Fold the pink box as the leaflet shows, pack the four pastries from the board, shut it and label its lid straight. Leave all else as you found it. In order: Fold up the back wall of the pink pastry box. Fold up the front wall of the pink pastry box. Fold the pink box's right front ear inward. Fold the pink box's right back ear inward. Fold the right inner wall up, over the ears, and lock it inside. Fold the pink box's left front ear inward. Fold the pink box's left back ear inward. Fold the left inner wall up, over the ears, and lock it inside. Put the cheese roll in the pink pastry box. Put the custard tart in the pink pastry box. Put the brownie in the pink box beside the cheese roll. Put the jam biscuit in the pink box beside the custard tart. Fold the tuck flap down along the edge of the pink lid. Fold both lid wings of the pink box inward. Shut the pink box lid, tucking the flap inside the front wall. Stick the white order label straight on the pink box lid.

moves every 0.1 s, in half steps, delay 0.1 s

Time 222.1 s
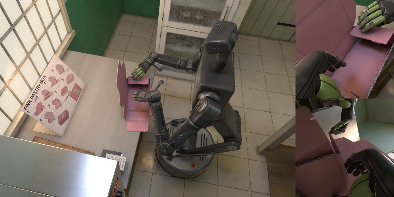C556 R494801503430552451500431428056t515512625i521583625m504582626r488582621l472584609e597799534 L509785448520595525585496447087t515504625i521403627m504400625r487400622l472401605e544789370

L477486452528484489500t500496500i500504499m500505500r500505500l500504502
L477486452527482487500t500498500i500501498m500501500l500501501
L477486452527482487500t500492501i500496499m500503500r500502500l500501500
Ri500499500 L477486452526482489500t500496500i500499499m500505500r500505500l500503501
Ri500498500 L477486452526482489500i500506499m500505500r500505500l500505502
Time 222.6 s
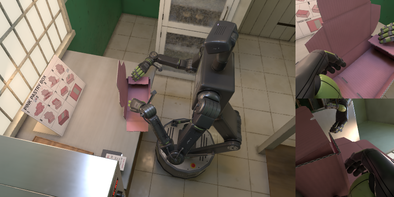C556 R494801502431552451500431428056t515512625i521583625m504582626r488582621l472584609e597799534 L502781436524582552592498461077t515496625i521403626m504406625r487406622l473408608e556790361

L476488454528482489500t500499499i500508499m500505500r500505500l499502501
Ri501498500 L478488455528482489500t500498499i500508499m500505500r500505500l499503500
L477488457526482489500t500496500m500505500r500505500e529514504
L474490462526482489500t500495500i500505500m500505500r500505500l500504500
L469492473528482489500t500495500i500504500m500505500r500504500
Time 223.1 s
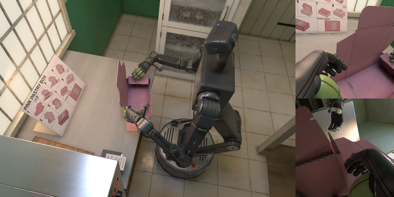C556 R494801502430552451499431428056t515512625i521582625m504582626r488582621l472584609e597799534 L495777425521563575597496476063t515492624i521415625m504414625r487414622l473414609e565793360

L464494482529482488500t500495500i500504500m500501500r500506500l500504500
L458496494529482488500t500499500i500502500m500501500r500501500l500501500
L453500505529482488500t500495500i500505500m500505500r500505500l500505500
L450502510527482487500m500505500
Ri500499500 L449502512526482489500t500495500i500505500m500505500r500505500l500505500
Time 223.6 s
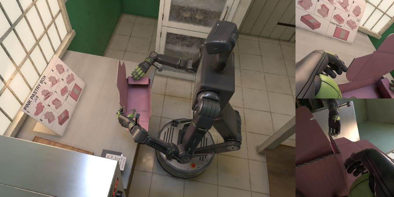C556 R494801502430552451499431428056t515512625i521582625m504582626r488582621l472584609e597799534 L482776424513537592599488490050t515486624i521422625m504420625r487421622l473420609e564797368

L448502514528480489500t500496500i500504500m500505500r500504500l500503500
L458502512525482490500t500496500m500505500
L478498507514490494500t500494500i500503500m500501500
L495496502t499500500i501500500m500501500
Lt500495499i500503500m500502500
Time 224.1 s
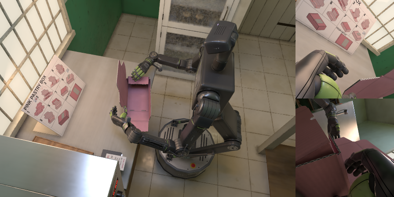C556 R494801502430552451499431428056t515512625i521582625m504582626r488582621l472584609e597799534 L472776426504520598598482499040t515480624i521426625m504424625r487425622l473422609e562799375

Lt500501500i500499500m500501500
Ri499498500
Li500499500
R504496500 L504498502
Ri500499500
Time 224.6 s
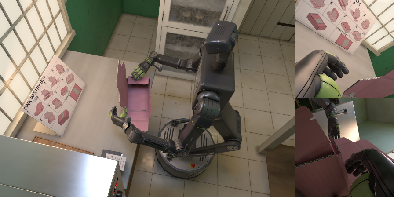C556 R494801502431552451500431428055t515512625i520581625m504582626r488582621l472584609e597799534 L472776427504520598598482499040t515481624i521426625m504425625r487425622l473422609e562799375

hold
Ri501500500
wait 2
Ri501500500 Lt500503500i500495500m500499500
Lt500518501i500478498m500487500r500494500l499499500
Lt499536496i500460492m500471497r500479499l498488498
Lt500545486i500455484m500455488r500459491l497469490
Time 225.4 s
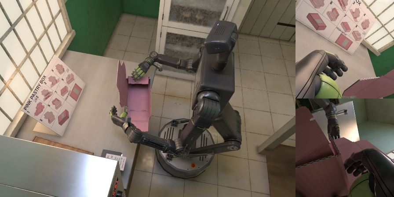C556 R494801503430552451499431428055t515512625i521582625m504582626r488582621l472584609e597799534 L472776427504520598598482499076t515498625i521404623m504412625r487417622l472419609e562799375

Lt500537482i500470486m500461485r500459487l497464483
Lt500521485i500483489r500467484l497467477
Lt500508492m500488492l500482483
Lt500503497l501491490
hold
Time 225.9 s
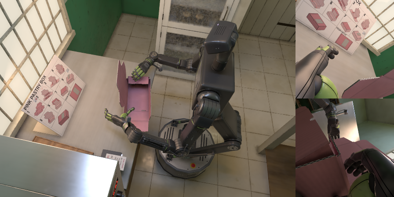C556 R494801503430552451499431428055t515512625i521582625m504582626r488582621l472584609e597799534 L472776427504520598598482499096t515536606i521371607m504370608r487370605l469376584e562799375

L513510497493504505500l500499499
L527528491481512511500
L536538487476516512500
L538540488476516512500
L537540489475516514500
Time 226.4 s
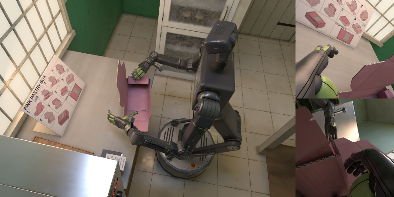C556 R494801502430552451499431428055t515512625i521582625m504582626r488582621l472584609e597799534 L479784424511536592599490492096t515536606i521371607m504369608r487370604l469375583e567799370

L537540489475516514500e523500480
L539542490475516514500
Ri499500500 L537544494475514514500
L533546506479512510500
L528550521486510506500
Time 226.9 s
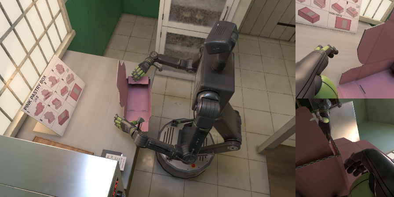C556 R494801502430552451500431428056t515512625i521582625m504582626r488582621l472584609e597799535 L489798422517558580598499479096t515536606i521371607m504369608r487370604l469375583e574799365

L523548534491506504500
L519544539
L530528529500498500500
Ri501500501 L549510514
L557500507500492500500
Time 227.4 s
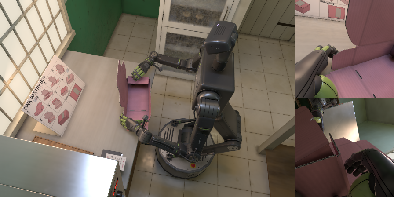C556 R494801503431552451500431428056t515512625i520583626m504582626r488582621l472584609e597799535 L497808430518561577597500478096t515536606i521370607m504369608r487370604l469375583e583801368

R503498499i501499500 L554498509500486500500e571504520
L537498519500478500500
L517498524500468500500t500498502m500503502r500502502l501502502e557508547
L502498519500474500500t500497503i500502502m500501501r500505505l502505506e531506531
L492496507t500492506i500505504m500503502r500505505l501504505
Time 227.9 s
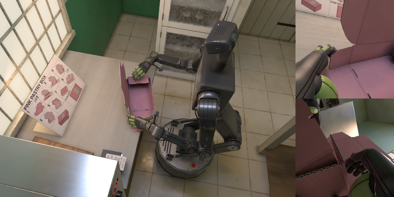C556 R494801503430552451500431428056t515512625i521582626m504582626r488582621l472584609e597799534 L504807434501561579600500499096t515535608i521370607m504371609r487372606l470377586e599802377

Ri500499500 L487496498t500487508i500508505m500503501
L488498496t501485508i500509505m500505502r500503502l501502502
L490498497t501486507i500508504m500505502
L490496497t501490505i500506503m500504502r500502502l501502502
L489496499t500492504i500505503m500503502r500502502
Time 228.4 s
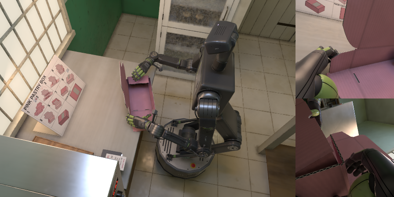C556 R494801503430552451500431428056t515512625i521582626m504582626r488582621l472584609e598799535 L501807434500561579600500499096t516516619i520382614m504377612r487377611l471381590e595803376

Ri500498500 L487496498t500492504i500505503m500503503r500502502l500502502
L492496498t499518491i501492497m500496500l500501501
Lt499515494i501495500m500500503r500501501l500501501
Lt500507497i500496499m500498500
Lt500504497i500500501m500501501
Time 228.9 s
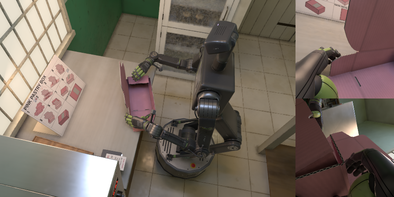C556 R494801503430552451500431428055t515512625i521582626m504582626r488582621l472584609e597799535 L499806434500561579600500499096t515524616i521379615m504377615r488379613l472383592e593803376

Ri500499499 L501498498t500503498m500501501r500499499l500499499
L504496475497498501500
L507492445491496504500t500502499i500500499
L536492451487502504500r500499499l500499499
L574496482483512503500t500502499i500499499m500499499r500498498l500498498
